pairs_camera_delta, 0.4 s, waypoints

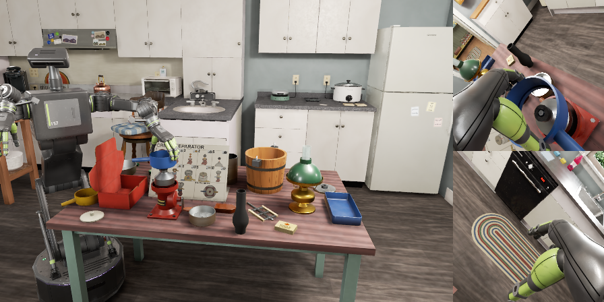R -838 -10 1289, 0 95 30, 14 30 -95, 96, tips 15 -12 123, 24 105 125, 6 107 125, -10 41 66, -21 39 60. L -285 24 1487, 0 95 30, -84 -16 51, 96, tips 16 19 120, 22 -110 122, 5 -109 125, -12 -105 123, -28 -103 103. Base. Camera 748, 1 -95 -30

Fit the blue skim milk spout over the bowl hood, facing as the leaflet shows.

R: position x=+0 y=+0 z=+0 thumb thumb_x=+0 thumb_y=+1 thumb_z=+0 index index_x=+0 index_y=+1 index_z=+0 middle middle_x=+0 middle_y=+0 middle_z=+0 ring ring_x=+0 ring_y=+0 ring_z=-1 little little_x=+0 little_y=+0 little_z=-1 | L: position x=+2 y=+17 z=+7 rotation rx=+0.5 ry=-0.5 rz=+0.0 thumb thumb_x=-3 thumb_y=-14 thumb_z=+3 index index_x=-1 index_y=+18 index_z=+5 middle middle_x=+1 middle_y=+13 middle_z=+1 ring ring_x=+0 ring_y=+7 ring_z=+1 little little_x=+0 little_y=+0 little_z=+0
